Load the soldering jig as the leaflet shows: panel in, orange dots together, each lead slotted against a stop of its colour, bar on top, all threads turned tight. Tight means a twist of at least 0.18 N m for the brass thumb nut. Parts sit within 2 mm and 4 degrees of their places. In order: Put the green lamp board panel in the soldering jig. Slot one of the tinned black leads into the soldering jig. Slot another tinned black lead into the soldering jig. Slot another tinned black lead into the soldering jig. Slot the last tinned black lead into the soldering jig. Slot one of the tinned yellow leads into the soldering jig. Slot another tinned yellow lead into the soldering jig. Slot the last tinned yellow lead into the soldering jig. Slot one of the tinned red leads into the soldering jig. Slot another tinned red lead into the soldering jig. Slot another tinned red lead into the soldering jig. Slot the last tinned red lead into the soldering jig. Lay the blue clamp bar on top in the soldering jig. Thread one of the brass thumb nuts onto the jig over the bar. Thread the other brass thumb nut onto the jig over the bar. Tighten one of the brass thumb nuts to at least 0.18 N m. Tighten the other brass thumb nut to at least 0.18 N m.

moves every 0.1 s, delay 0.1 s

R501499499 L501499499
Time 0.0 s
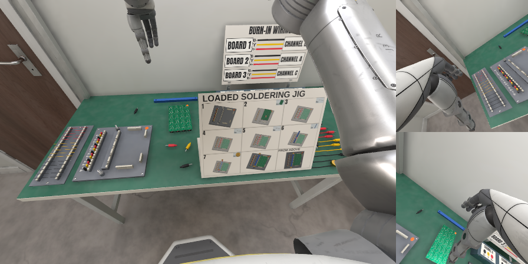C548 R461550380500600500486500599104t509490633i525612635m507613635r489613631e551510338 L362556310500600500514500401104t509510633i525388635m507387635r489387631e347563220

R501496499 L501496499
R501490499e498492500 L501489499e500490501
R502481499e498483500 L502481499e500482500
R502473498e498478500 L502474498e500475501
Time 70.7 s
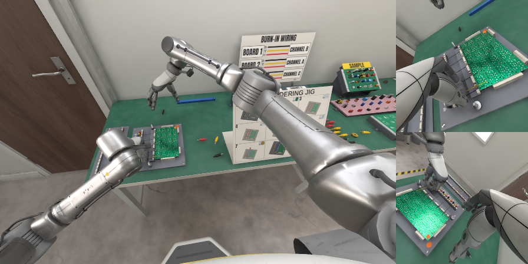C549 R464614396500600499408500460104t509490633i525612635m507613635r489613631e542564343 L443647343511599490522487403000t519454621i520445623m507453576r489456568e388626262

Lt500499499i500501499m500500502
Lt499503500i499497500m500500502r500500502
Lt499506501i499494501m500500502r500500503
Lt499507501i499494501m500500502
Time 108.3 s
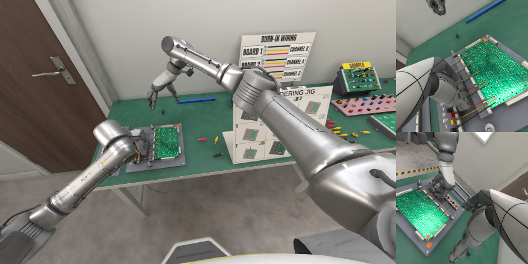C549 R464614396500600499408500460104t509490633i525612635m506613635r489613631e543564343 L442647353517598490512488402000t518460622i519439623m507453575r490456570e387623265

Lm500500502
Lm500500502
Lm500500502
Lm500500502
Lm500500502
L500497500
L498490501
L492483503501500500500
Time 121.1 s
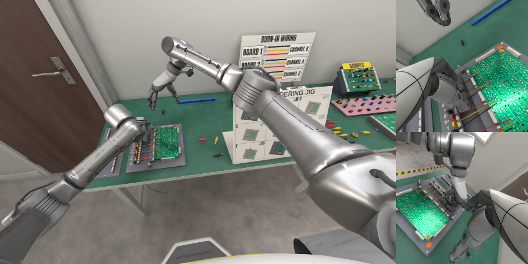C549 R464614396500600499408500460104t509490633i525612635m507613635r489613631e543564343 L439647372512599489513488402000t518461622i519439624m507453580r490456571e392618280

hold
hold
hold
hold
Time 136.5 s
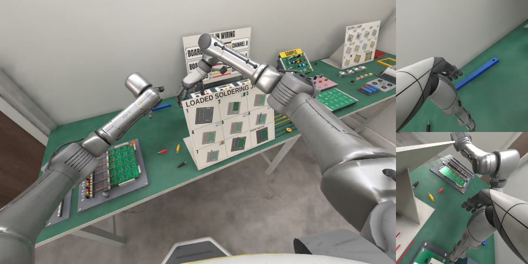C549 R495614400500600499408499460104t509490633i525612635m507613635r489613631e568566343 L436634410500600499539499408104t509510633i525387635m506387635r489387631e409602307

hold
hold
hold
R500499498
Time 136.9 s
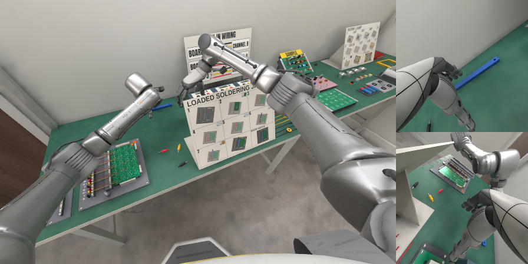C549 R496614400500600499408500460104t509490633i525612635m507613635r489613631e569566343 L437634410500600499539499408104t509510633i525387635m506387635r489387631e410601307

hold
hold
hold
L499497505t500498501i500502501m500502500r500502500
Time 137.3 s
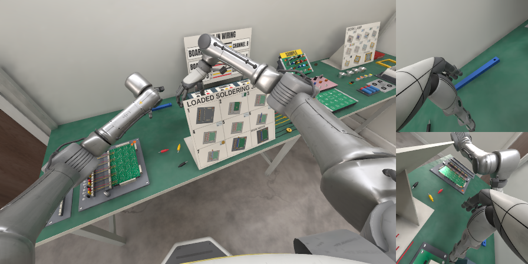C549 R496614400500600499408500460104t509490633i525612635m507613635r489613631e569566343 L437634410500600499539499408104t509510633i525387635m506387635r489387631e410602307

L497496513t501495501i500505501m500505500r500506500
L495496523t501492501i500508501m500508500r500509500
L493498530t501491500i500509500m500510500r500510500
L493499533501499500500t502490500i500510499m500511500r500510500
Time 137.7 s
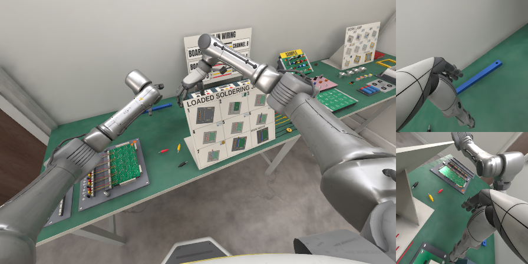C549 R496614400500600499408500460104t509490633i525612635m507613635r489613631e569566343 L436633415500600499539499408095t510505634i525393636m506392635r489393631e413598311

L493501529t502491500i500509499m500511500r500510500
L496506518t502491500i500509500m500511500r500511500
L498510506t502490500i500509500m500511500r500511500
L500508499t502490500i500510500m500511500r500511500
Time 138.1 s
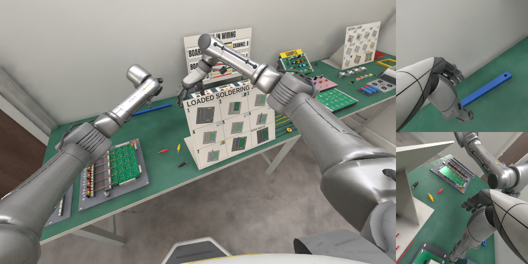C549 R496614400500600499408500460104t509490633i525612635m507613635r489613631e569566343 L433634427501600499540499408070t511493634i525406635m506406635r489406631e421590317

L499503498501500501500t502490500i500511500m500510500r500510500
Lt502490500i500511500m500510500r500510500
L500499498t501491500i500505500m500505500r500505500
Lt500497500i500505500m500504500r500504500
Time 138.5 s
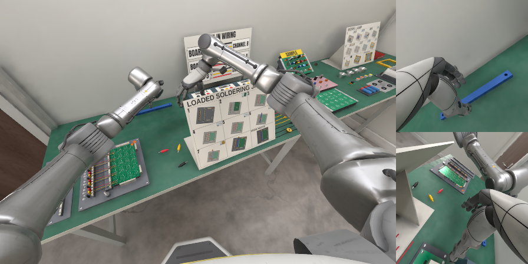C549 R496614400500600499408500460104t509490633i525612635m507613635r489613631e569566343 L433637428500600500540500408044t514480634i525420635m506420635r489420631e422591317

Lt500497500
L500499498
Lt500501500
Lt500499500
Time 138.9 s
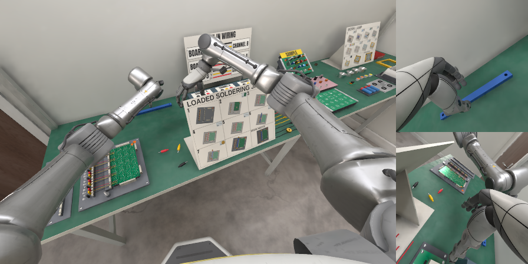C549 R496614400500600499408500460104t509490633i525612635m507613635r489613631e569566343 L433637428500600500540500408034t514475634i525425635m506424635r489424631e422591317

L500501499
L499509500
L499517501500499500500
L499520501
L500519501
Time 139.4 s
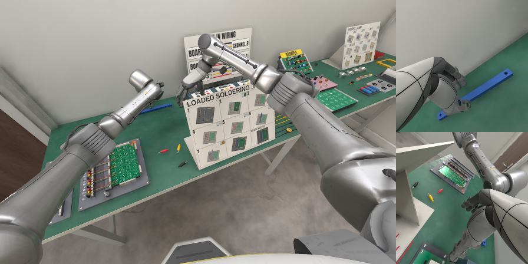C549 R496614400500600499408500460104t509490633i525612635m506613635r489613631e569566343 L432641428500600500540500409034t514474634i525425635m506424635r489424631e424591317

L500517499
L500514498
L500508497
hold
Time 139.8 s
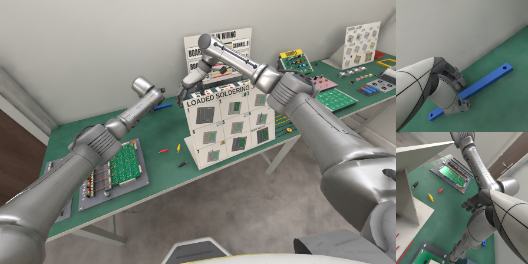C549 R496614400500600499408500460104t509490633i525612635m507613635r489613631e569566343 L432649429500600500541500409033t514474634i525425635m506424635r489424631e428593317

hold
Lt500498500i500503500m500503500r500502500
Lt501495500i500505500m500505500r500505500
Li500505500m500505500
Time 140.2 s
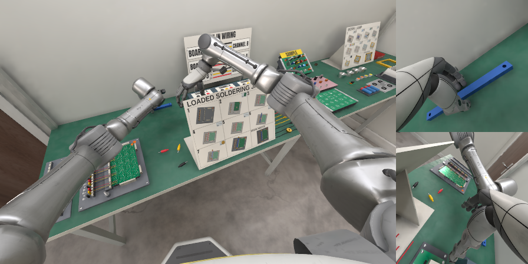C549 R496614400500600499408500460104t509490633i525612635m506613635r489613631e569566343 L432649429500600500541500409032t515474634i525425635m506425635r489424631e428593317

Lt501495500i500505500m500505500r500505500
Lt501496500i500505500m500505500r500504500
Lt501496500i500505500m500505500r500504500
Lt501496500i500505500m500505500r500505500
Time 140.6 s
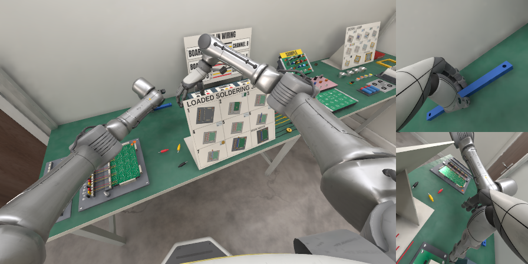C549 R496614400500600499408500460104t509490633i525612635m506613635r489613631e569566343 L432649429500600500541500409019t516468634i525432636m506432636r489431631e428593317

Lt501496500i500506500m500506500r500505500
Lt500497499i500502499m500501499r500505500
Lt502481493i498509496m500504497r500505500
Lt504466486i497516493m500508496r500504499
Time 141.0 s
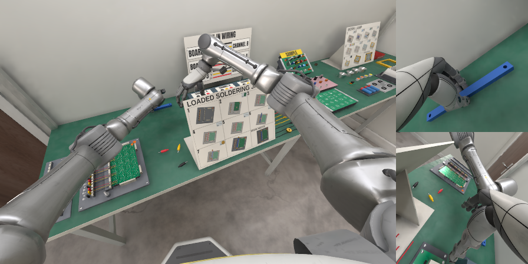C549 R496614400500600499408500460104t509490633i525612635m507613635r489613631e569566343 L432649429500600500541500409015t516467635i525436636m506435636r489436632e428593317

Lt505461481i497521490m500511495r500506498
Lt505462482i497522490r500507497
Lt505462482i497523490m499511495
Lt504462482
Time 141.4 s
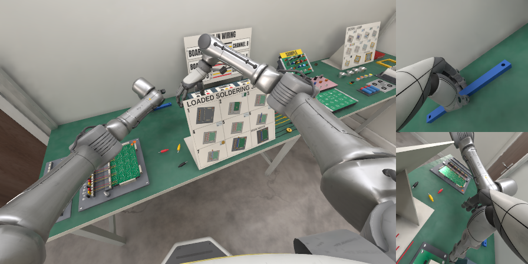C549 R496614400500600499408500460104t509490633i525612635m507613635r489613631e569566343 L432649429500600500541500409012t516464634i523436635m507436635r489437631e428593317

Lt504462481r500506498
Lt505461481i494521491
Lt505461481
Lt505461481
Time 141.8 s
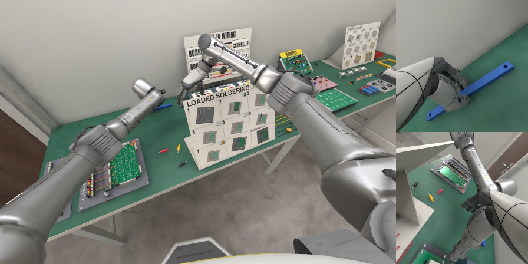C549 R496614400500600499408500460104t509490633i525612635m507613635r489613631e569566343 L432649429500600500541500409012t516464634i525436635m506436635r489437632e428593317

L500498497t505462481i498523490
Lt504462481
Lt504462482
L501498498t505461481i492520491r500507497
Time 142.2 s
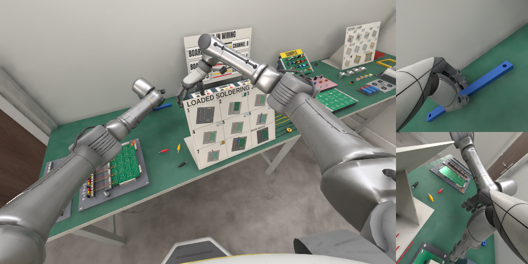C549 R496614400500600499408500460104t509490633i525612635m507613635r489613631e569566343 L432649429500600500541500409011t516465634i529438635m506436635r489436632e428593317

L501498498t505461481
Lt505461481m500510496
L500490497t505461481i499523490r500505498
L500480497t504462482
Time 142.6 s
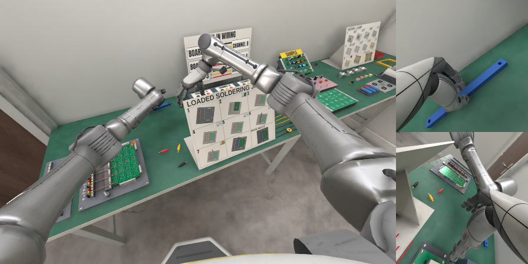C549 R496614400500600499408500460104t509490633i525612635m506613635r489613631e569566343 L432649429500600500541500409011t516464634i521436635m506437635r489439631e427593317

R493500494 L498468491500502500500t504462481r500503499e481495498
R485501489 L495459481500506500500t504462481i501524489
R473500481 L490465465500513499500t504462481
R463497473 L486479452500521499500t504462481
